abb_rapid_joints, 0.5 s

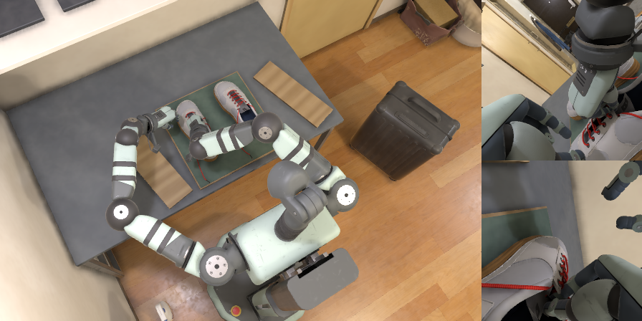R joints 116 -17 54 77 74 9 -13, 555 2 859, 9 -46 -88, 99 12 3, 0, tips 13 35 106, 14 43 106, 5 37 62, -8 34 55. L joints 99 37 85 74 42 -36 -108, 587 90 931, 5 -29 -96, -26 92 -29, 9, tips 13 -24 104, 13 -54 106, 5 -37 63, -8 -34 56. Torso joints 639. Base. Camera -30 280 2260, 27 -23 -94, -51 -86 6
T_ROB_R: MoveAbsJ [115.7,-16.8,54.2,77.3,73.9,8.8,-13.5], vmax, fine, tool0;
T_ROB_R: g_MoveTo 0.0;
T_ROB_R: Set_thumb [12.6,35.1,105.6];
T_ROB_R: Set_index [14.3,43.4,105.6];
T_ROB_R: Set_middle [5.4,36.7,61.9];
T_ROB_R: Set_ring [-8.1,33.8,55.4];
T_ROB_L: MoveAbsJ [99.1,37.5,84.6,74.4,42.0,-35.7,-107.8], vmax, fine, tool0;
T_ROB_L: g_MoveTo 8.6;
T_ROB_L: Set_thumb [12.7,-24.2,104.5];
T_ROB_L: Set_index [13.1,-54.3,105.5];
T_ROB_L: Set_middle [5.3,-36.6,62.8];
T_ROB_L: Set_ring [-8.1,-33.7,56.0];
Set_torso [639.1];
Set_base [0.0,0.0,0.0];

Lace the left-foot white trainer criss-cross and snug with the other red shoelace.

T_ROB_R: MoveAbsJ [117.3,-10.0,56.9,83.9,68.6,10.8,-13.4], vmax, fine, tool0;
T_ROB_R: Set_thumb [13.6,45.9,101.8];
T_ROB_R: Set_index [16.2,32.5,101.7];
T_ROB_R: Set_middle [5.4,36.8,57.3];
T_ROB_R: Set_ring [-8.1,33.8,52.0];
T_ROB_L: g_MoveTo 8.3;
T_ROB_L: Set_thumb [12.8,-24.6,104.9];
T_ROB_L: Set_index [13.0,-54.8,105.9];
T_ROB_L: Set_middle [5.4,-37.3,62.3];
T_ROB_L: Set_ring [-8.1,-33.8,56.1];
